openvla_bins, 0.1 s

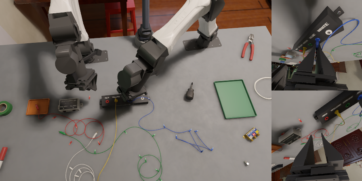R -174 -11 681, 13 80 58, 96 5 -28, 25. L -11 29 717, -40 61 69, 55 76 -35, 7. Camera 713, 1 -42 -91

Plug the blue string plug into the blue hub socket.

128 128 128 128 128 128 86 128 128 128 128 129 130 0
